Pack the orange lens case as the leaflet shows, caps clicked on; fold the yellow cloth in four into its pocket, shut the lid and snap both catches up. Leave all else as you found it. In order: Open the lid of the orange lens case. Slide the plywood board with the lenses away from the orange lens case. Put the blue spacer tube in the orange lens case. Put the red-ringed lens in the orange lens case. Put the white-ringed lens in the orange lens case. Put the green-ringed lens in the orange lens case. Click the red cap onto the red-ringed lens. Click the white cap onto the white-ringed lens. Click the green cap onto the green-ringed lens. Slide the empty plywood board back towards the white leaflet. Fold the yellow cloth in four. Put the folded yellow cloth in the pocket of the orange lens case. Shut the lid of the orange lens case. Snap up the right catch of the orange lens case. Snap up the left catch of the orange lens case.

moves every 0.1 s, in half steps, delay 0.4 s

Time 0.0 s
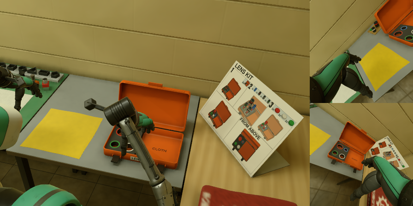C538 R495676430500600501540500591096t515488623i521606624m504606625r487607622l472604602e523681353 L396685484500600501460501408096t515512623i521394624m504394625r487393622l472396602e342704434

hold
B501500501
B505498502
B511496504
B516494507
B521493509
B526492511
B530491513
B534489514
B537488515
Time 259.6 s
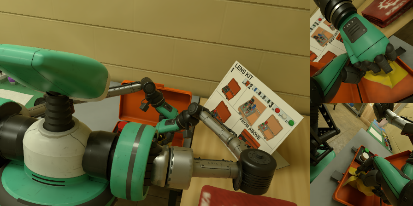C538 R521721469493600501404493526000t515551620i528554625m505559627r488550622l472551610e576662388 L527721490495600501404495527000t521452621i524440626m505453622r487451622l472449610e427678474

R465446510503500514500 L462444511504500516500e484428520
R452456513504498516500i494480490 L450456516505500519500e481432517
R444468515504500518500t508525485 L443466518505500521500e477446514
R440476516505500519500i496479490 L439476519506500523500e478470509
R438490515505500521500 L438490517506500523500
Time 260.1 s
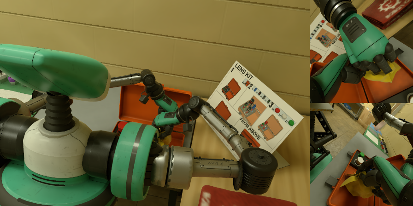C538 R517710471486599504405486526000t512551620i524555625m504560628r488550622l472550610e576660389 L523710492489599504404489527000t521452621i524440626m505453622r487451622l472449610e425664479

R438506515507500521500 L438504517506500523500
R447526512507502519500 L446524515505500519500
R466548506 L463548511503500512500
R484554502 L482554504
R494534499 L492534500
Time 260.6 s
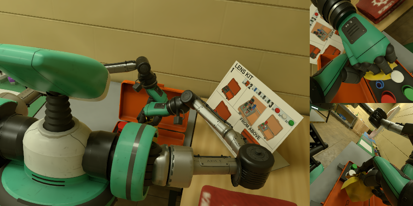C538 R503704475472596507408471525000t512551620i524555625m504561628r488550622l472550610e576662394 L509704495473596508408472526000t521452621i524440626m505453622r487451622l472449610e420657481

hold
L498500500
hold
hold
R503504497502500500500 L502500500502500500500
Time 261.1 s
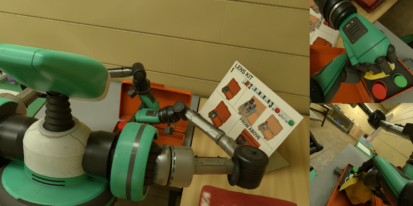C538 R495713477464593510411463525000t512551620i524555625m504561628r488550622l472550610e575667397 L501713498464593510411463525000t521452621i524440626m505453622r487451622l472449610e416660482

R517512492512500497500 L515502494513500495500
R530522487523500494500 L530504487522500489500
R539528485529500491500 L537506483527500483500
R543530484526500490500 L539508483524500482500
R544526486519500492500 L541508484517502484500e508496498
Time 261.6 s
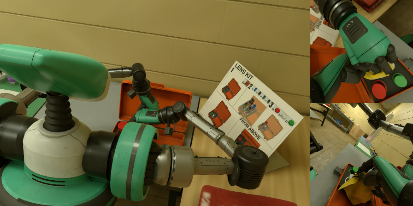C538 R496713477464593511410463524000t512551620i524555625m504561628r488551622l472550610e575667395 L501714498465593511410463524000t521452621i524440626m505453622r487451622l472449610e416660482

R544520486510500491500 L541510484509504486500
R546516487506502490500 L544512487503504487500
R546514487502502489500 L544514487499502488500
R546514487497502488500 L544514487497502486500
R544514487493504489500 L545516489495504487500
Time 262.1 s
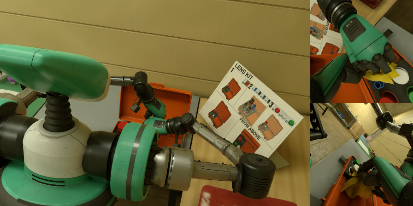C538 R505720474470591529408465517000t512551620i524555626m504561629r488550622l472550610e576664386 L511715494476593528406470518000t521452621i524440626m505453622r487451622l472449610e417660482

R542516488489504490500 L543520490491504488500
R540518488487504489500 L543524490487502489500
R540518488485502489500 L539528491485502489500
R538518489481502490500 L537530491483502490500
R533520492475502489500 L534534494480502492500
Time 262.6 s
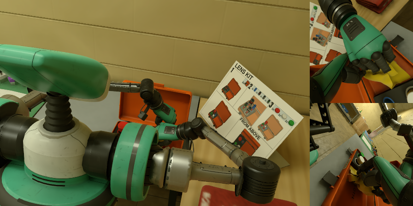C538 R518724471479593530406473519000t512551620i524555626m504561629r488550622l472550610e576660380 L523719491487595528404481521000t521452621i524440626m505453622r487451622l472449610e423664479

R525518494473502490500 L528536496477502497500
R514512497482502494500 L516524498484500500500
L506508499
R501498498500500498500
R500498498
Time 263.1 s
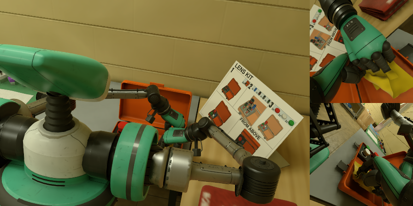C538 R528729468488598515404485524000t512551620i524555626m504561629r488550622l472550610e576660381 L534727489496599514404493525000t521452621i524440626m505453622r487451622l472449610e431672474

hold
hold
hold
L500500500
R496498501 L496500501
